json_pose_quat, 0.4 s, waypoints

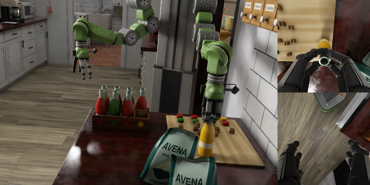R 419 -349 165, 0 0 -100, 49 87 0, 126, tips 18 -74 147, 18 74 147, -18 74 147, -18 -74 147. L 604 422 165, 0 0 -100, 90 44 0, 0, tips 19 5 145, 18 -5 145, -18 -5 146, -18 5 146. Base. Camera 1609 632 604, -84 -43 -33, -48 88 6
{"right": {"position": [0.419, -0.349, 0.165], "rotation": [0.001, 0.254, 0.967, -0.001], "gripper": 0.126, "thumb": [0.018, -0.074, 0.147], "index": [0.018, 0.074, 0.147], "middle": [-0.018, 0.074, 0.147], "ring": [-0.018, -0.074, 0.147]}, "left": {"position": [0.604, 0.422, 0.165], "rotation": [0.001, -0.529, -0.849, 0.001], "gripper": 0.000, "thumb": [0.019, 0.005, 0.145], "index": [0.018, -0.005, 0.145], "middle": [-0.018, -0.005, 0.146], "ring": [-0.018, 0.005, 0.146]}, "base": [0.000, 0.000, 0.000]}

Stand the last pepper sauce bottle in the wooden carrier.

{"right": {"rotation": [0.000, 0.254, 0.967, 0.000]}, "left": {"position": [0.601, 0.404, 0.195], "thumb": [0.018, -0.022, 0.126], "index": [0.018, 0.033, 0.115], "middle": [-0.018, 0.036, 0.112], "ring": [-0.018, -0.037, 0.112]}}
